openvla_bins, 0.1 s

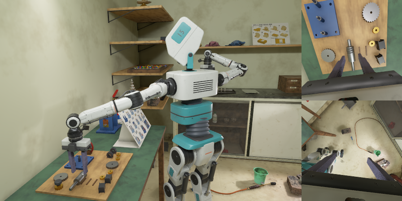R 492 -149 1873, 2 97 24, 86 -14 49, 128. L -353 346 1056, 3 97 24, 98 2 -20, 53. Base. Camera 659, -2 -97 -24

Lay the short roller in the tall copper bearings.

128 128 128 128 128 128 255 127 133 129 128 129 128 105 128 128 128
